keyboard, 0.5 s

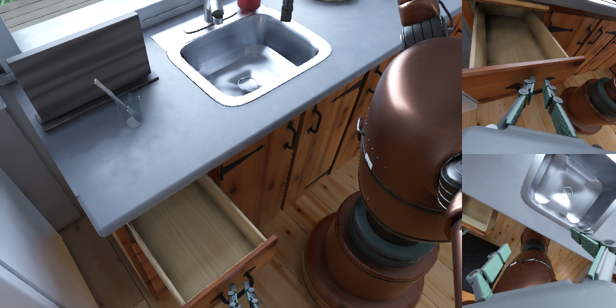R 139 471 850, 0 100 0, 11 0 99, 138. L 23 892 269, -12 59 80, 99 0 15, 22. Camera 1693, 0 79 62, 100 0 0

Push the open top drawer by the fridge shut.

L> a61 w75 x22
